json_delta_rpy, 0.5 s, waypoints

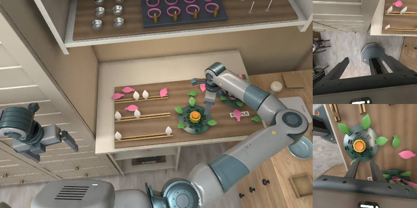R 473 -532 95, -10 2 -99, 86 -51 -10, 43. L 343 139 322, 0 0 -100, 0 -100 0, 128. Base. Camera -17 -174 1120, 50 -10 -86, -26 -97 -4

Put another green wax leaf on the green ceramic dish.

{"right": {"position": {"x": 149.8, "y": -5.0, "z": -32.7}, "rotation": {"roll": 25.0, "pitch": -19.3, "yaw": 20.3}}, "left": {"position": {"x": 0.1, "y": -0.4, "z": 0.0}, "rotation": {"roll": 0.0, "pitch": 0.1, "yaw": 0.0}}, "base": {"forward": 0.0, "left": -0.1, "turn_left": 0.0}}
